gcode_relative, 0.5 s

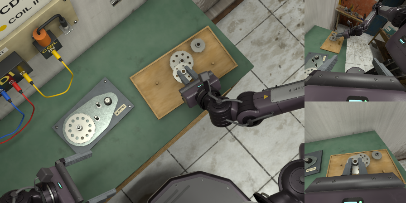R 473 -303 109, 79 -17 -59, -21 -98 0, 17. L 413 77 310, -29 -84 -46, -94 15 32, 110. Camera 313 -8 1366, 13 -13 -98, -70 -72 0

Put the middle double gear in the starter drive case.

T1 G91 G1 X36.3 Y109.8 Z3.4 A0.1 B-0.1 C13.5 S0.0
T2 G91 G1 X-0.5 Y0.0 Z0.2
